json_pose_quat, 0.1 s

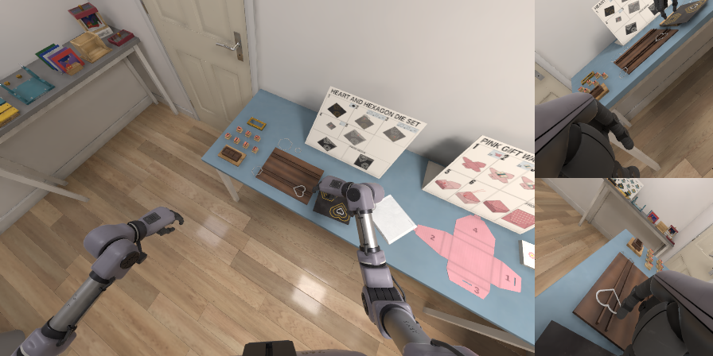R 472 -260 69, 12 3 -99, 55 83 10, 28, tips 15 17 124, 23 76 126, 5 43 74, -11 40 66, -27 37 60. L 350 339 137, 0 0 -100, -76 64 0, 9, tips 15 -29 124, 22 -63 126, 5 -43 74, -11 -40 66, -27 -37 59. Base. Head -3 66. Camera 219 -3 831, 41 -2 -91, -5 -100 0
{"right": {"position": [0.472, -0.260, 0.069], "rotation": [0.054, 0.291, 0.955, 0.034], "gripper": 0.028, "thumb": [0.015, 0.017, 0.124], "index": [0.023, 0.076, 0.126], "middle": [0.005, 0.043, 0.074], "ring": [-0.011, 0.040, 0.066], "little": [-0.027, 0.037, 0.060]}, "left": {"position": [0.350, 0.339, 0.137], "rotation": [0.002, -0.422, 0.907, 0.000], "gripper": 0.009, "thumb": [0.015, -0.029, 0.124], "index": [0.022, -0.063, 0.126], "middle": [0.005, -0.043, 0.074], "ring": [-0.011, -0.040, 0.066], "little": [-0.027, -0.037, 0.059]}, "base": [0.000, 0.000, 0.000], "head": [-0.052, 1.150]}

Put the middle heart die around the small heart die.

{"right": {"position": [0.489, -0.231, 0.069], "rotation": [0.062, 0.165, 0.984, 0.026]}, "left": {"rotation": [0.001, -0.421, 0.907, 0.000], "index": [0.022, -0.064, 0.126], "ring": [-0.012, -0.040, 0.066], "little": [-0.027, -0.038, 0.059]}, "head": [-0.054, 1.150]}
